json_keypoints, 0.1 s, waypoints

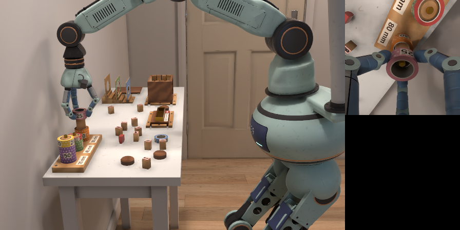R 626 -66 108, 0 0 -100, 99 -17 0, 37, tips 0 -27 146, 23 14 146, -23 13 146. Camera 489 1165 501, -12 -94 -32, -99 14 -2
{"arm": {"points": [625.6, -65.3, 228.3, 597.4, -60.7, 108.3, 654.0, -70.5, 108.4], "thumb": [0.0, -27.1, 145.5], "index": [23.2, 13.6, 145.6], "middle": [-22.7, 13.0, 145.6]}}

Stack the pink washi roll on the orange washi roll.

{"arm": {"points": [625.5, -64.6, 193.5, 604.5, -61.9, 73.4, 647.0, -69.2, 73.6], "thumb": [0.0, -9.8, 137.8], "index": [0.3, 0.5, 133.5], "middle": [0.5, 0.2, 133.4]}}
